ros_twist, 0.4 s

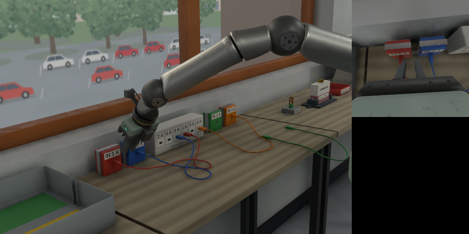R 686 453 831, 58 0 -82, -1 -100 0, 23. Base. Camera -221 1237 1255, 65 -71 -27, -75 -66 -4

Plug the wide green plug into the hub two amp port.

twist: {linear: {x: -0.078, y: -0.221, z: 0.015}, angular: {x: 0.01, y: 0.04, z: -0.03}}
gripper: {position: 0.026}
cmd_vel: {linear: {x: 0.000, y: 0.000}, angular: {z: 0.000}}
